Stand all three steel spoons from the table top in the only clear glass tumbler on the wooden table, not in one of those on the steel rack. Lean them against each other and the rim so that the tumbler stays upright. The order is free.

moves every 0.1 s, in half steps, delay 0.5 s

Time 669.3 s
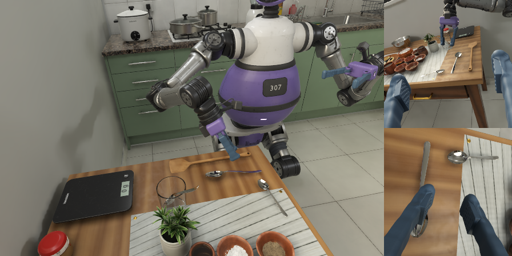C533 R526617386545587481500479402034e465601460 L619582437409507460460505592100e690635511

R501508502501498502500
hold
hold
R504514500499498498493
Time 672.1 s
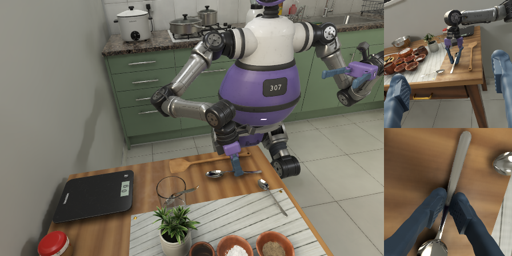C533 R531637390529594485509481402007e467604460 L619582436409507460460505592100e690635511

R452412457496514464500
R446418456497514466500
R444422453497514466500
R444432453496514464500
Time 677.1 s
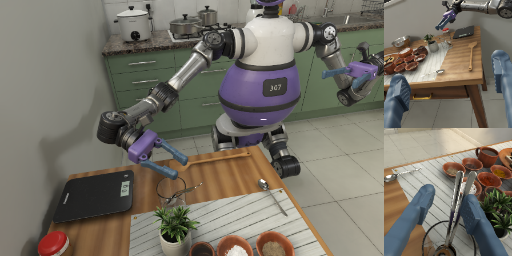C533 R490601359582539458449515415034e466598457 L619582437409507460460505592100e690635512

R586518505523518521500
R588528504521520522500
R587538502518522522500
R582548502516522521500e546512471
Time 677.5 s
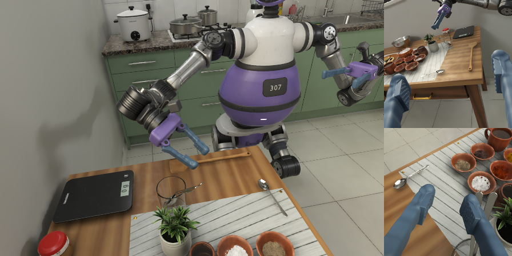C533 R505597361570559460439522424034e466596456 L619582437409507460460505592100e690635511

R580556504514524522500
R575562502511524524500
R567566500508524523500
R558570499507526522500
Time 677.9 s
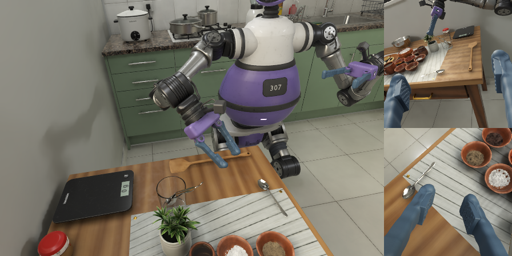C533 R522601361555574462427522436034e471595451 L619582437409507460460505592100e690635511

R547566496503524519500
R533558496500518514500
R519548497501510509500
R509528499500504504500
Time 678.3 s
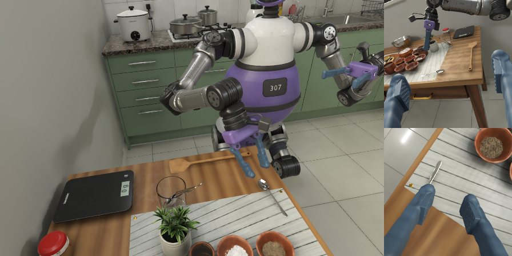C533 R541615362531587463412512454034e484598444 L619582437409507460460505592100e690635511

hold
hold
hold
R502516499
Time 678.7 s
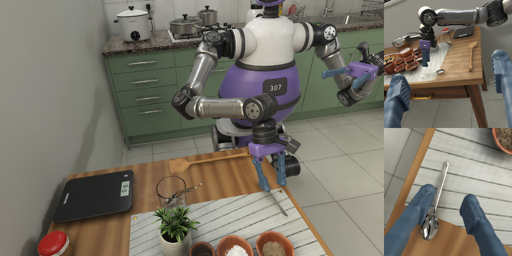C533 R551629361514591461405501469034e493601441 L619582437409507460460505592100e690635511

R504530500500498500500
R506538501
R503536501
R503528501
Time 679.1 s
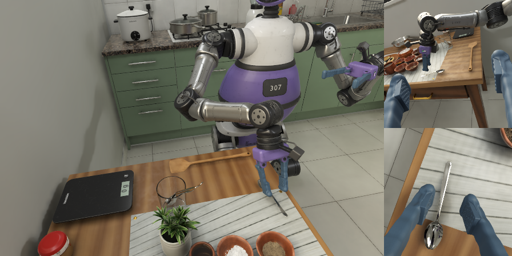C533 R551631361512591461405500470034e494601441 L619582437409507460460505592100e690635511

R501520502
R500512500
hold
hold
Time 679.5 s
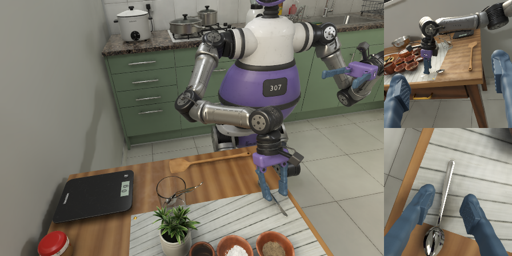C533 R552637361512591461405500469034e494604442 L619582437409507460460505592100e690635511

R499504498502500499490
R499504498500500500490
R500504500500500500467
hold
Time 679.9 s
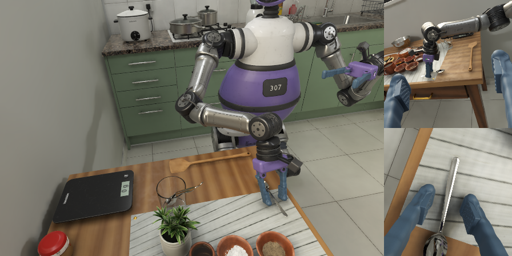C533 R552640361513591461405500469034e494605443 L619582437409507460460505592100e690635511

hold
hold
hold
hold
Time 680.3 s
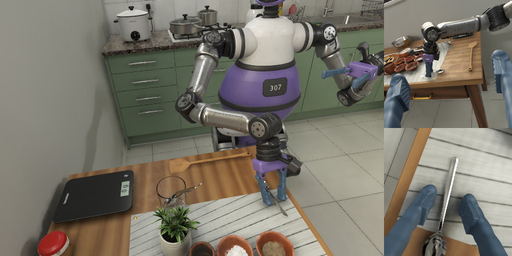C533 R552641361513591461405500469007e494605443 L619582437409507460460505592100e690635511

R492476495498496497500
R483452492496492493500
R474432488489486486500
R465424486485482481500
R454420484483480477500e449490520
R448418481481478477500e451492524
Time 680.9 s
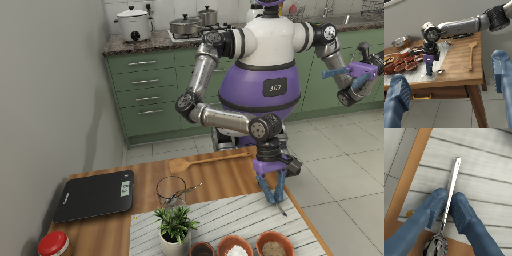C533 R552641361513591461405500469005e493604443 L619582437409507460460505592100e690635511

R441420481479480478500
R434422482479480478500
R429426486479480478500
R426430488477482479500
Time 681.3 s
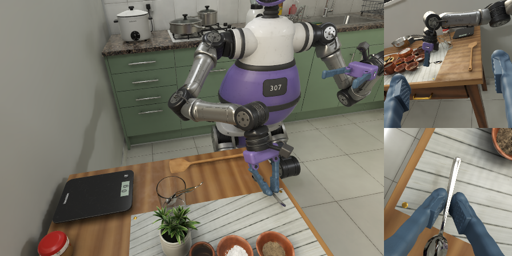C533 R546625358528585455410508458005e484601446 L619582437409507460460505592100e690635511

R423436490475484480500
R422444493475484480500
R421454495474484478500
R422464497473486479500
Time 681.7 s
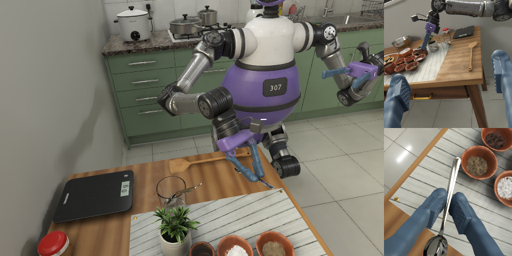C533 R532607354549571449420515442005e473598451 L619582437409507460460505592100e690635512

R426474499471488480500
R431482503471488480500
R438494506473488479500
R442502506473490479500
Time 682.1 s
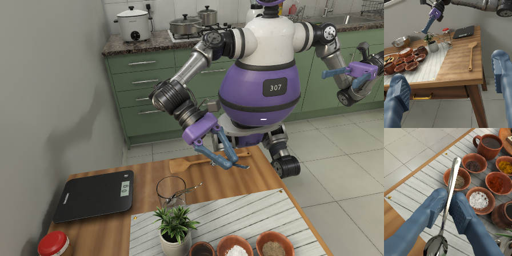C533 R517595353564554446429515431005e468597455 L619582437409507460460505592100e690635512

R450510508472492482500
R459516510473492484500
R471526507480494487500
R482530505486496490500
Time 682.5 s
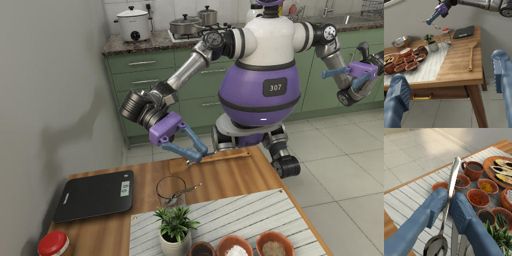C533 R498588353578528444440509421005e466601459 L619582437409507460460505592100e690635512

R490520504
R496506500497500499500
R500500500
hold
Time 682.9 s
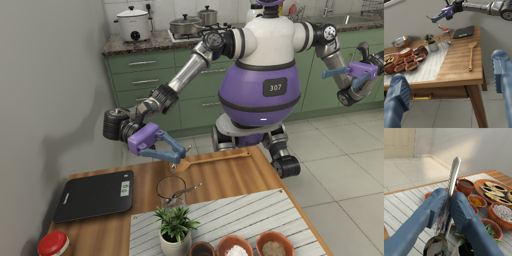C533 R488591355584505446446500416005e468604459 L619582437409507460460505592100e690635512

R500502500
R497518502
R495536503
R492554503
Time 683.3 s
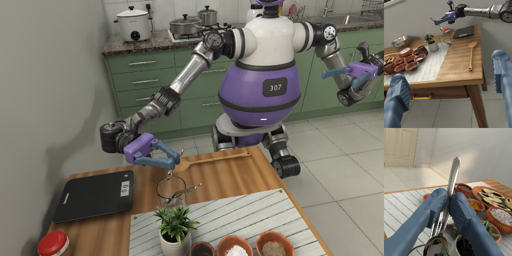C533 R486595355585500447447498415005e469605459 L619582437409507460460505592100e690635511

R490566504
R492562505
R493548504
R495532503
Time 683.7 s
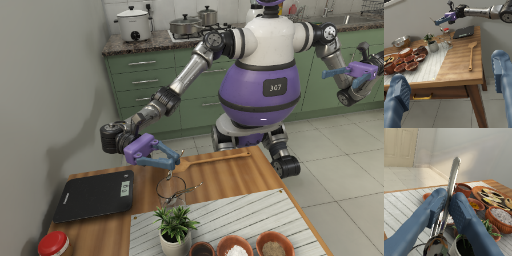C533 R485597356584500446446498416005e470606459 L619582437409507460460505592100e690635512

R498520501
hold
R500502500
hold
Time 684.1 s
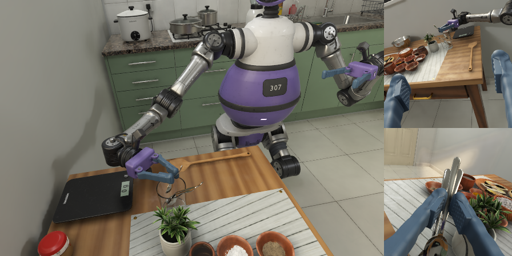C533 R484609357584499446446498416005e471608459 L619582437409507460460505592100e690635512

hold
R500500500500500500528
hold
hold
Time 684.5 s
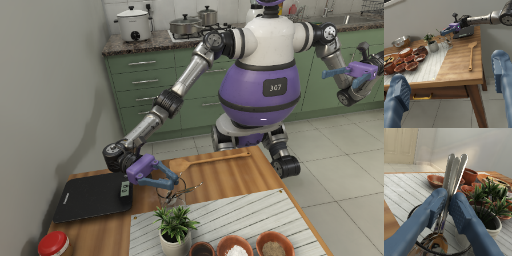C533 R483614357584500447447498416005e472608458 L619582437409507460460505592100e690635512

hold
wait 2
R492492505
R478480514
R466466521
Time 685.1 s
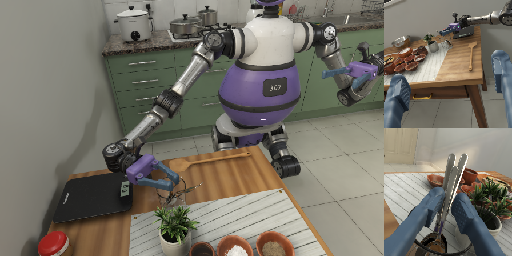C533 R483614357584500447447498416033e472608458 L619582437409507460460505592100e690635512

R458452527e475492521
R459440528e474490519
R464432525e475484516
R474436519
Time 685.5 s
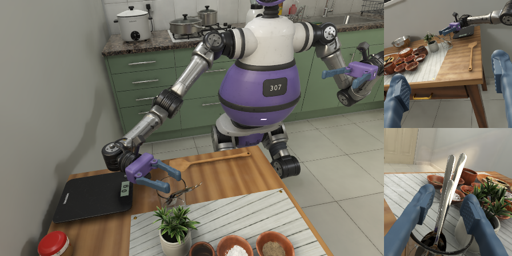C533 R481612358584500446446498416034e470608459 L619582437409507460460505592100e690635511

R483448511
R492466505
hold
R500496500
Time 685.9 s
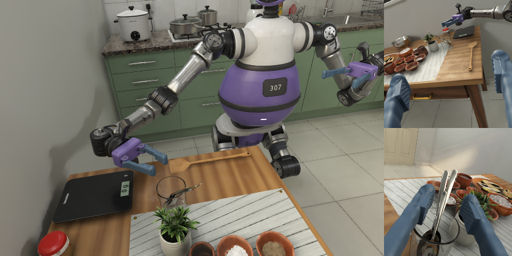C533 R472599364584500446446498416034e464605464 L619582437409507460460505592100e690635512

hold
hold
hold
hold
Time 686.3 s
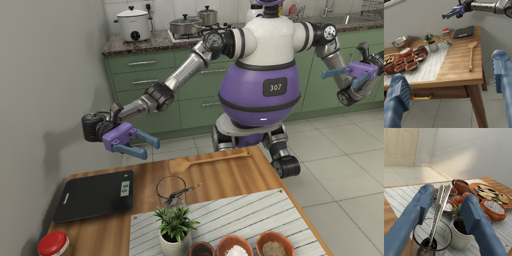C533 R470591366584500447447498416034e462603465 L619582437409507460460505592100e690635512

hold
hold
hold
hold
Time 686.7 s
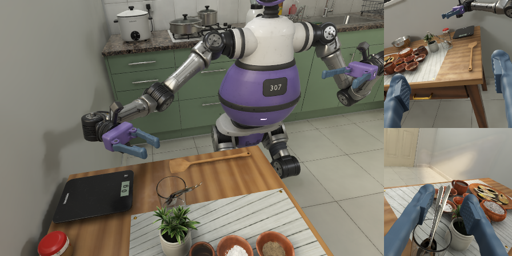C533 R470591366584500447447498416034e462603465 L619582437409507460460505592100e690635512

hold
hold
hold
hold
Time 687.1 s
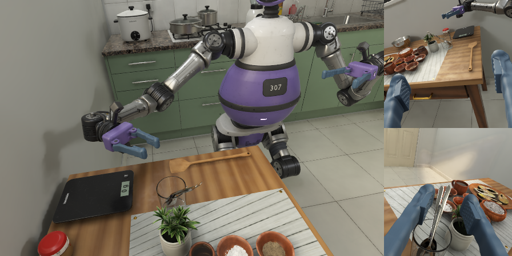C533 R470591366584500447447498416034e462603465 L619582437409507460460505592100e690635512

done
